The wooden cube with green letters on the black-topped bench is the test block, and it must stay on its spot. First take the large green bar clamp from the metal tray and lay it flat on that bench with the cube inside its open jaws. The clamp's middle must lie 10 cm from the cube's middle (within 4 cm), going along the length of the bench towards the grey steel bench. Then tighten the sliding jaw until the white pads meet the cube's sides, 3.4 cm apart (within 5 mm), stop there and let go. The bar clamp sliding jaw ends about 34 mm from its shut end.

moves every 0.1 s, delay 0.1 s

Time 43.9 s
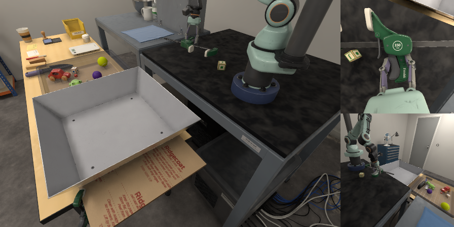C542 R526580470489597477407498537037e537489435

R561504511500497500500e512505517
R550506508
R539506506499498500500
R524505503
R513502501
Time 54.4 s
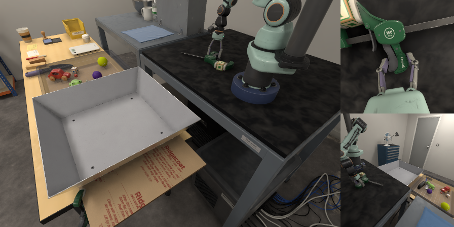C542 R556601478488597479412500547047e544504452

R505502497500500500523
R505503497
hold
hold
R500500499500500500473
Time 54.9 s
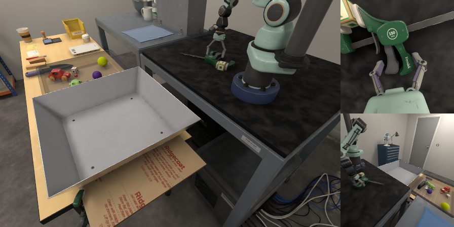C542 R558601477488597479412500547070e544504453

R500499500
R500498500500500500463
R500498500
hold
hold
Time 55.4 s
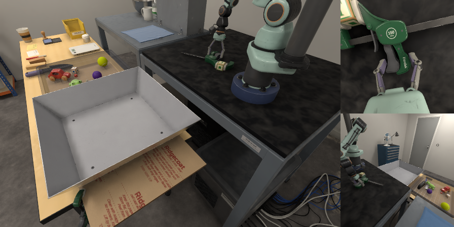C542 R558601477488597479412500547057e544503453

hold
hold
R500500499500501500510
R501500499500501500519
hold
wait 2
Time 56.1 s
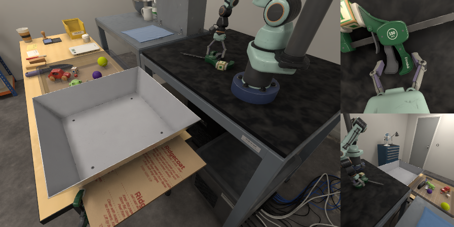C542 R558601477488597479412500548076e544503452

R500498500500501500516
R501492501
R502483502
R503471503
R505461504
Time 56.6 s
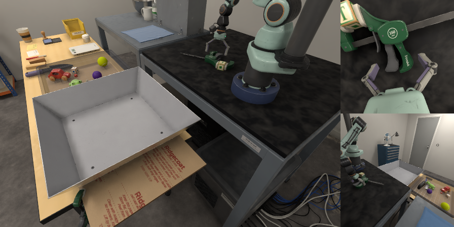C542 R558599477488597479413500549092e544502452

R506453502e507471484
R506449500
R506453497
R504460496
R503474497
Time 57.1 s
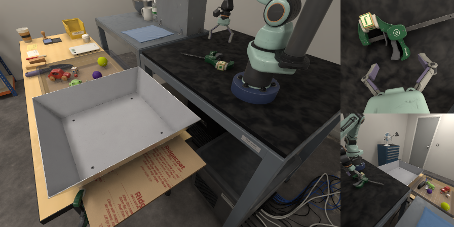C542 R560580478488597479413500549092e548489444

hold
hold
hold
hold
hold
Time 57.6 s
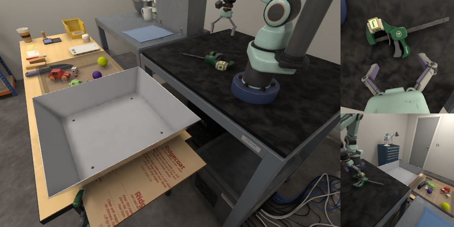C542 R561575477488597479413500549092e549486443

hold
hold
hold
hold
hold
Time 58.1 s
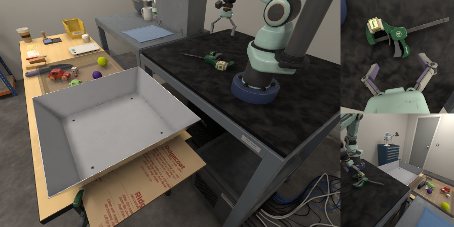C542 R561575477488597479413500549092e549486443

hold
hold
hold
hold
hold
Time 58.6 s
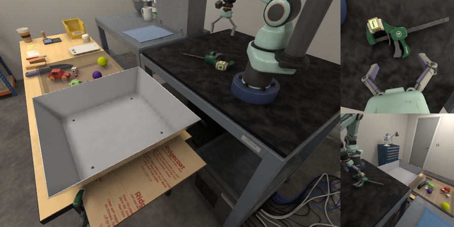C542 R561575477488597479413500549092e549486443

done
